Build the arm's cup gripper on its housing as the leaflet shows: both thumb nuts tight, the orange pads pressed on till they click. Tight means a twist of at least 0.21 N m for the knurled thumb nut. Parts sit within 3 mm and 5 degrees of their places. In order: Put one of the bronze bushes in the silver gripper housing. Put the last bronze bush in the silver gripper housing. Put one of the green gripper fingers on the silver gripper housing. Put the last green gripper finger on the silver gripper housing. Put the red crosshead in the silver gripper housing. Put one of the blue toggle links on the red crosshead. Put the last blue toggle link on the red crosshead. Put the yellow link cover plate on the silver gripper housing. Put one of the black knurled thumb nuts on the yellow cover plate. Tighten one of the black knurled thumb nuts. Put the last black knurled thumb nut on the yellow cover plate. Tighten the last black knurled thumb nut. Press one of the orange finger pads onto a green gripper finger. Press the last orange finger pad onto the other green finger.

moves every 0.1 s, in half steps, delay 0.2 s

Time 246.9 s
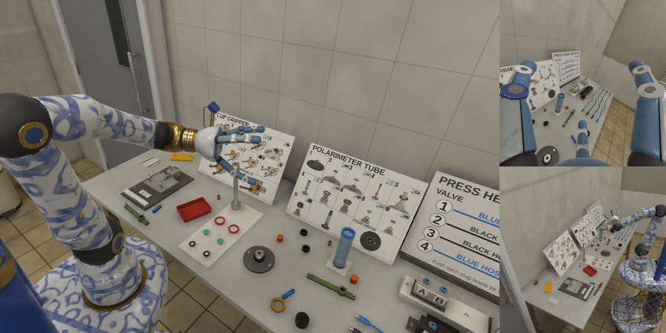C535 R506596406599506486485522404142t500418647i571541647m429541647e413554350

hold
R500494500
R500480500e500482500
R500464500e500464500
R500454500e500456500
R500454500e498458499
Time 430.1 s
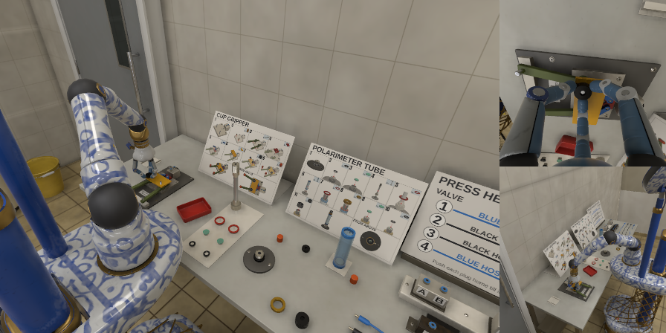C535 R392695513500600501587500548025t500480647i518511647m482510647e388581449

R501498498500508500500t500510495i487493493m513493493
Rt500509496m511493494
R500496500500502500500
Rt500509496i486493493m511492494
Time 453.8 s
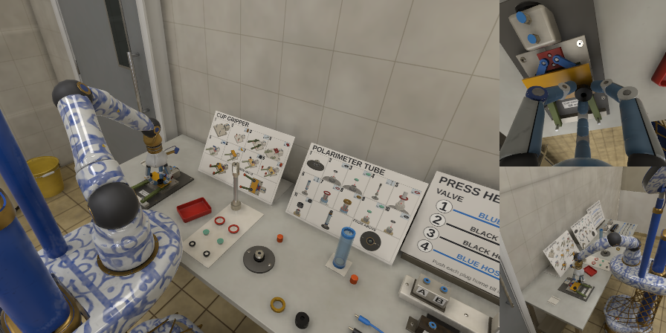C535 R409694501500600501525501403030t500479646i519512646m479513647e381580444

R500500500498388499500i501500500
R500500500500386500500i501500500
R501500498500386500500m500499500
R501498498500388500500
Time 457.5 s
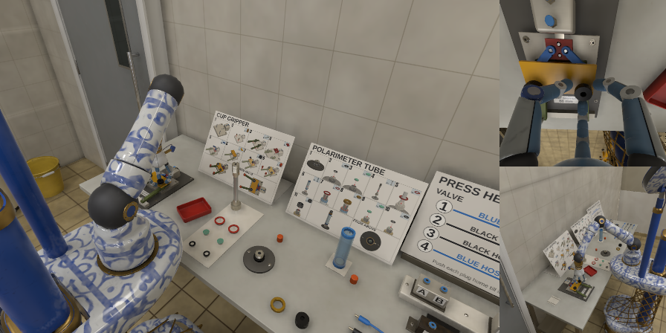C535 R409694501500600501543501410037t500474647i523513647m477513647e443578451

R501500498500504500500t500505500i495498500m504498500
R501500498500506500500i495498500m504498500
R500500500500512500500t500501500i498499500m504497500
R500500500500530500500t500506497i493496497m506496497
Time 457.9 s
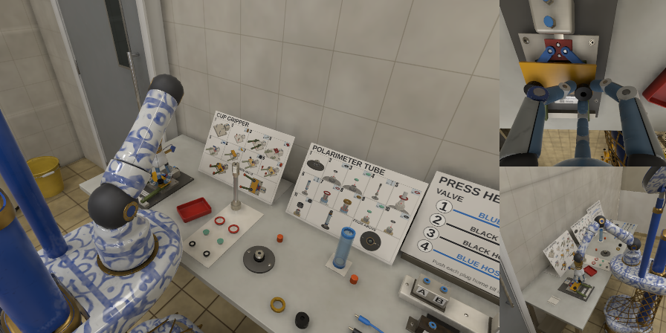C535 R409694501500600501541501409027t500480647i519510647m481511647e443577451

R500500500500552500500t500512494i486493492m513492493
R500500500500580500500t500514493i483491490m516490490e467484497
R498500499500604500500t500514493i482492490
R499498497500616500500t500514493i481492490m517489490
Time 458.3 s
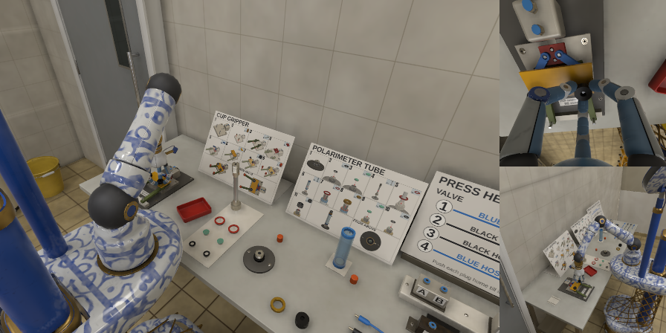C535 R409694501500600501512501401023t500482646i518509646m483511646e439575450

R500498500500618500500t500515493m516489491
R498498499500618500500m515488491
R498498499500618500500
R498498499500616500500i480492490
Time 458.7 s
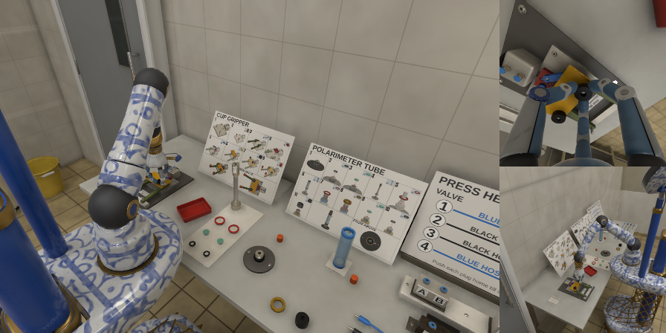C535 R409694501500600501442501419022t500482646i518508646m484511646e433573450

R498498499500616500500
R498498499499618502500
R498498499499618502500
R497498501500618500500e453496496
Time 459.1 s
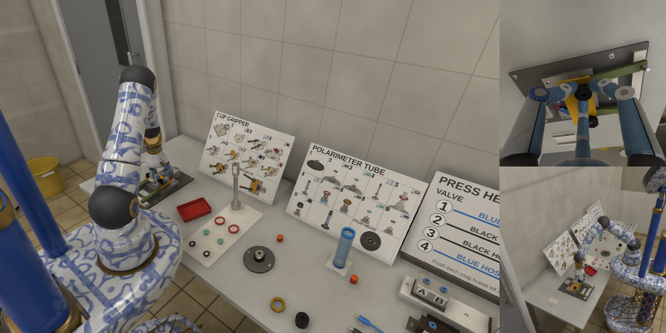C535 R409694501500600501400500493022t500482646i517508646m484510646e424571449

R497498501500616500500
R497498501500616500500
R499498502500618500500
R499498502500618500500
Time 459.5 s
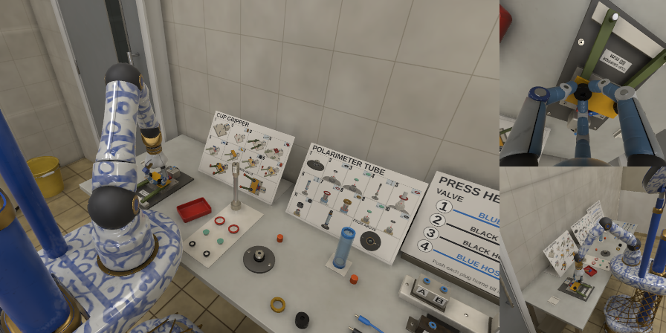C535 R408694501500600501439499579022t500482646i517508646m483510646e414570448

R499498502502618501500
R500498500502618501500
R500498500500616500500
R500498500500616500500
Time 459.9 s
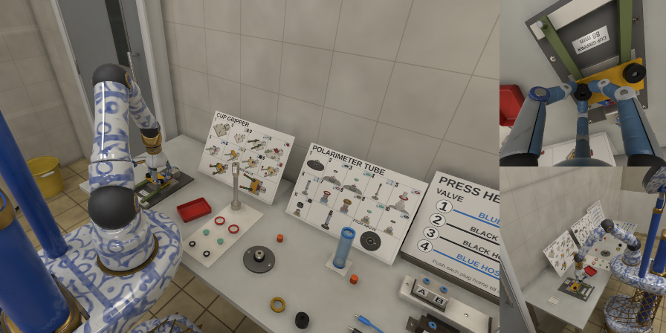C535 R408694501500600501511499599022t500482647i517508646m483510646e407570447

R502498501500618500500e451510493
R500498500500618500500
R500498500500618500500
R501498498502616501500
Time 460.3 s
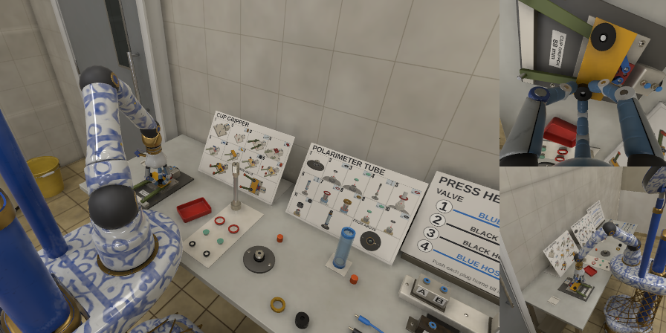C535 R408694501500600500589500545022t500482646i517509646m483510646e396573446

R501498498503616499500
R501496498500618500500
R501496498500618500500
R501498498500616500500
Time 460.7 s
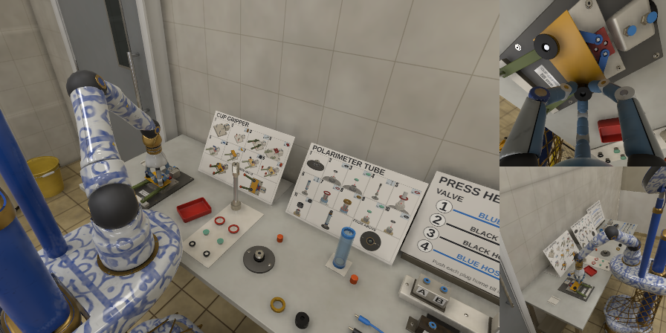C535 R408694501500600501596501471022t500482646i517509646m483510646e390575445

R499496497500616500500
R499496497500618500500m516487490e458526492
R499498497500614500500
R499496497502598501500
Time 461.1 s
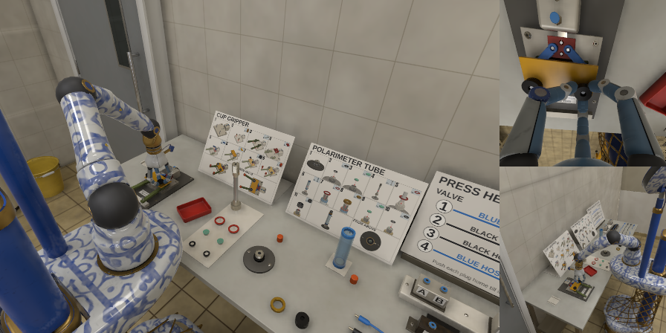C535 R408694501500600501539501408022t500482646i517509646m483510646e382579444

R499496497502576501500
R498496499499542502500
R498496499
R498496499500502500500
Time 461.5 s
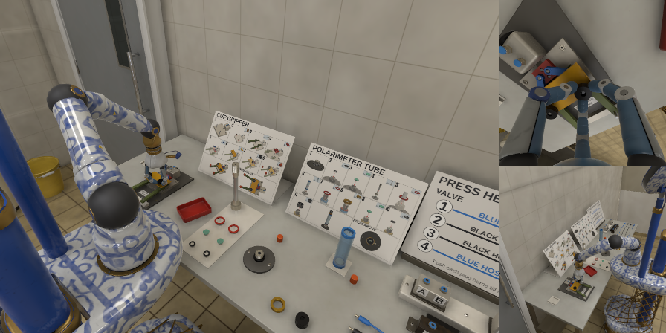C535 R408695501500600502468501405022t500482647i517509646m483509646e376584443

hold
hold
R496496499500496500500t500512494i485494492m512491493
R496496499500494500500t500504498i495498498m504497498
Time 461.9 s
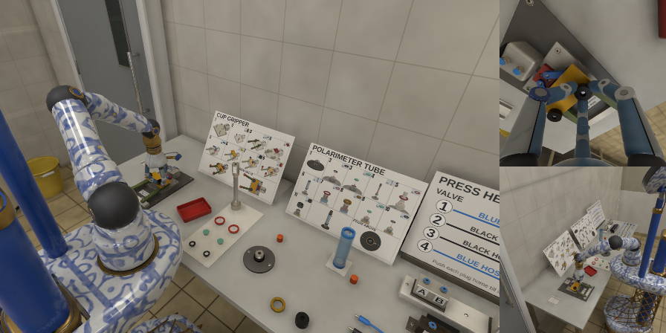C535 R408695501500600501461501408022t500482647i517509646m483509646e375584443

R496496499500486500500t500499500i501500500m499500500
R498496499500474500500t500499500i501501500m499501500
R498498499498438499500t500499500i501501500m498501500
R499500497498404499500t500499500i501501500m498502500e522482504
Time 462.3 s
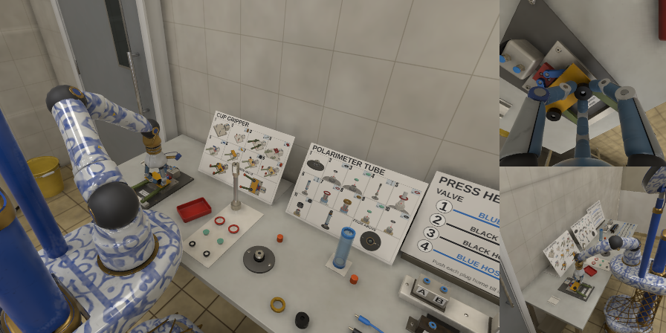C535 R408695501500600501465501406024t500481647i519509647m483510646e376584443

R501500498500388500500t500494499i504502499m495503500
R503500499500386500500t500494499i505503499m496502500
R502498501498386499500i503502499m497502500
R500498500498386499500t500498500i501501500
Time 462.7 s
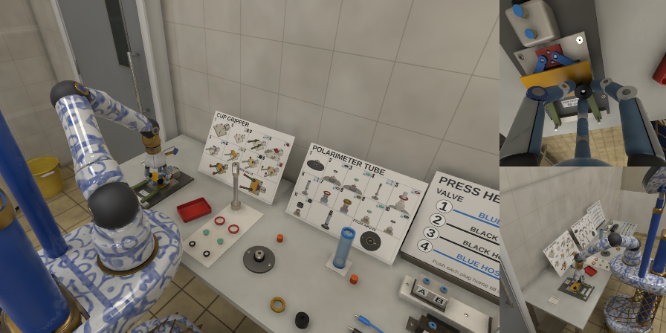C535 R408694501500600501525501403030t500478647i521511647m480511646e380580444

R500498500500386500500
R501500498500386500500e533484503
R501500498500386500500
R500500500500386500500
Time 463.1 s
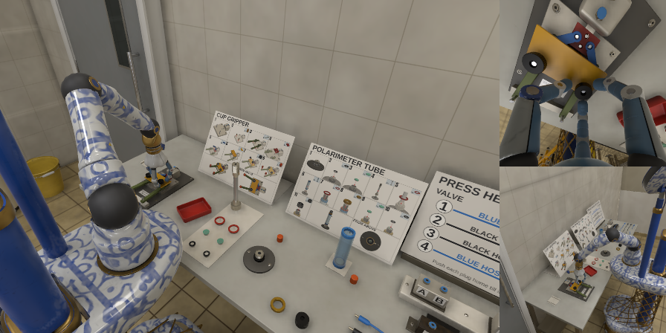C535 R408694501500600501590500455037t500473646i523513646m477513646e388575445

R502498501500386500500
R500498500500386500500
R500500500500386500500
R500500500498388499500
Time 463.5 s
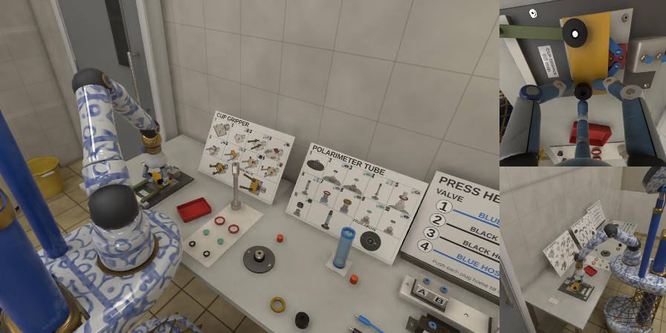C535 R408694501500600501588500548037t500473646i523513646m477513646e398572446

R500498500498388499500
R500500500500386500500
R500500500500386500500
R500500500500388500500e532498505
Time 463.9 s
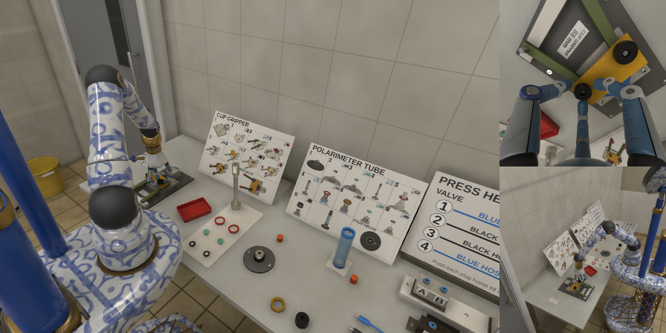C535 R408694501500600501522499598037t500473646i523513646m477513646e407570447

R500498500500388500500
R501498498500386500500
R502500501498386499500
R500500500498386499500
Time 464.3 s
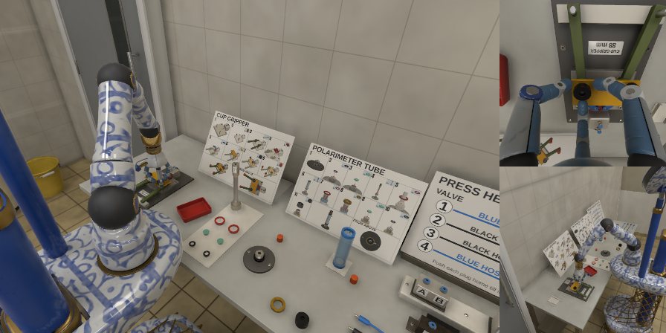C535 R408694501500600501450499587037t500473646i523513646m477513646e412570448

R500500500500388500500
R501500498500388500500
R501500498500386500500
R500500500500386500500
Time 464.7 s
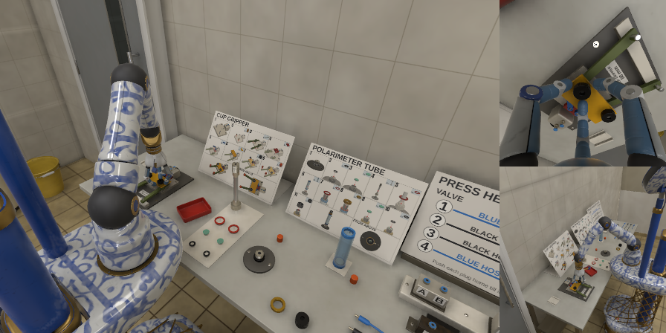C535 R408694501500600501402500520037t500473646i523513646m477513646e421570449

R500500500500388500500e533508503
R500498500500386500500
R500498500500386500500
R500500500500388500500
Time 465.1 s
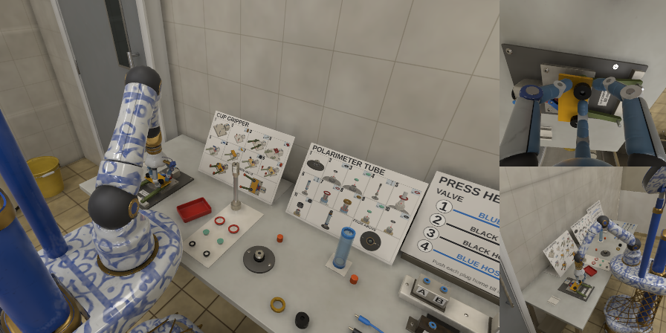C535 R409694501500600501420501439037t500473646i523513646m477513646e429572449

R500500500500388500500
R501500498500390500500
R500500500500404500500
R500500500499426502500
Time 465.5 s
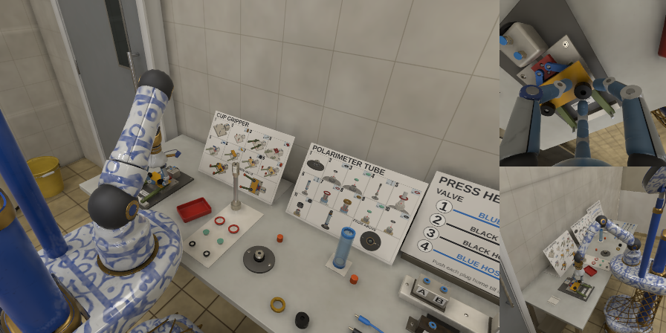C535 R408694501500600501503501400037t500473646i523513646m477513646e440576450

R500500500499458502500
hold
hold
hold
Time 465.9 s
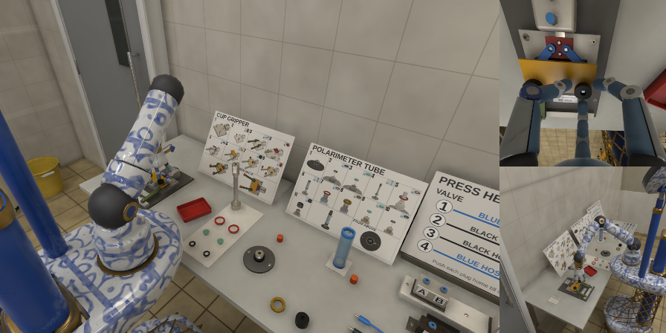C535 R409694501500600500547500412037t500473646i523513646m477513646e444578451

hold
Rt500505500i496498500m504497500
R500498500502502501500t500510500i491496500m508495500
Rt500504499i495498499m505497499
R500500500500504500500t500501500i499500500m501500500
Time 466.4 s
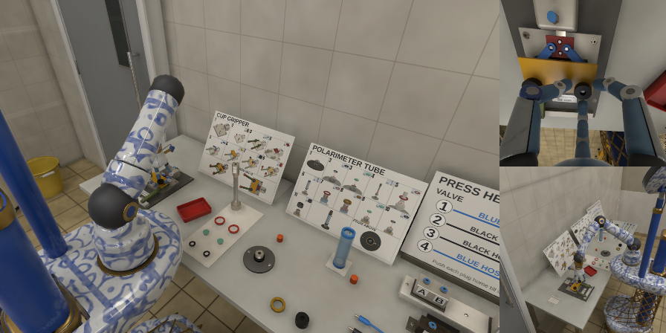C535 R409694501500600501546501411034t500475646i522512646m479512646e444578450

R500500500498506499500t500501500i498499500m501500500
R500500500500512500500t500508498i491495497m509495497
R501500498500530500500t500513495i484490492m516491492
R499500497500552500500t500515493i480489489m519489489
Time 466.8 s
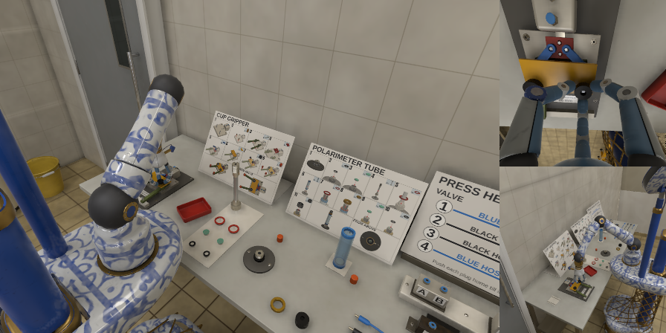C535 R409694501500600501543501410026t500479646i519511647m482511646e443577450

R498500499500582500500t500512494i484492491m515491492
R500500500500606500500t500511495i485494493m512493494
R500500500498616499500t500512495i484493492m513491493
R500498500498618499500t500514494i482491491m515490492
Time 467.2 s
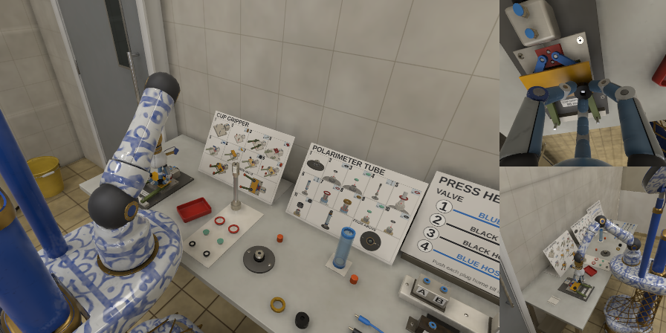C535 R409694501500600501507501400022t500481646i518509646m485509646e440576450

R501500498500618500500t500514493i481491490m517490490
R501500498500618500500
R500500500500618500500i482491490
R498500499500620500500
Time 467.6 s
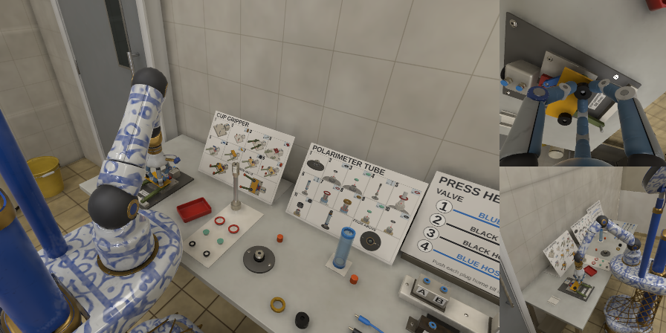C535 R409694501500600501428500430022t500481646i517509646m484509646e432572450

R498498499500618500500
R498500499500618500500
R500500500500618500500
R500500500499618502500
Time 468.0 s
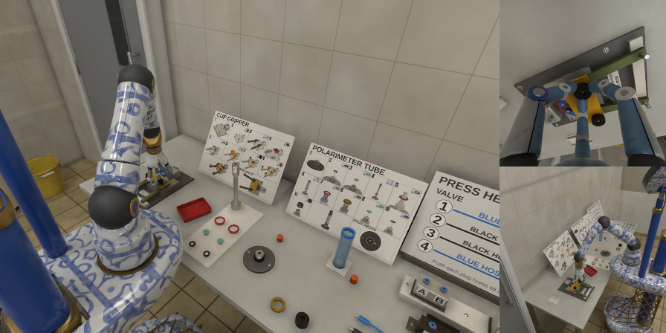C535 R409694501500600501401500512022t500481646i516509646m484509646e423570449

R498500499499618502500
R498500499500618500500
R498500499500618500500
R500500500500618500500
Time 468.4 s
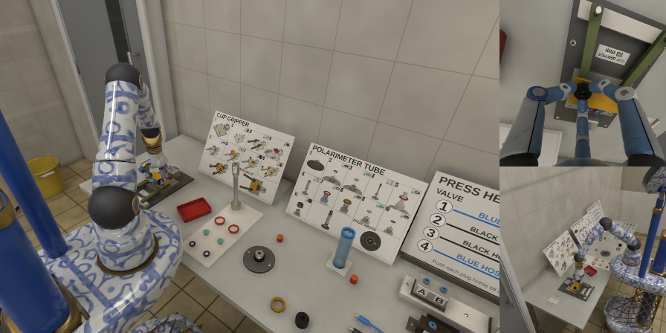C535 R409694501500600501446499584022t500481646i516509646m484509646e415570448

R500500500500618500500e453506494
R500500500500618500500
R500500500500618500500i483490491
R500500500502618501500
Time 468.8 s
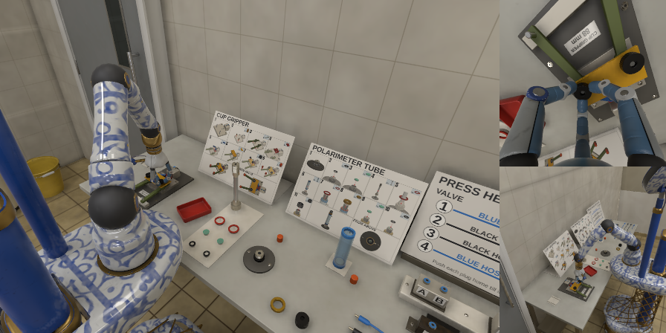C535 R408694501500600501541499591022t500481646i516510646m483509646e404571447

R500498500502618501500
R500500500500618500500
R500500500500618500500
R500498500500618500500
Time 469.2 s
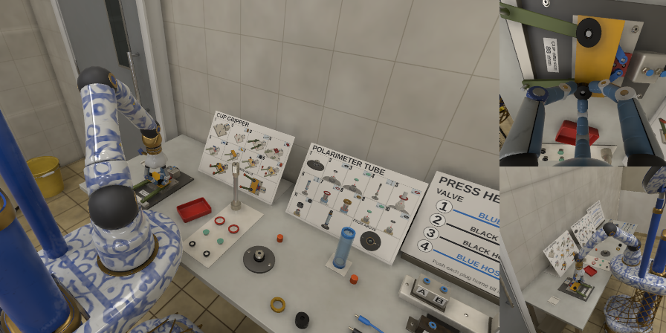C535 R408694501500600501593500536022t500481646i517510646m484509646e398572446

R500500500502618501500
R500500500502618501500e453520494
R500498500500618500500
R500500500500616500500
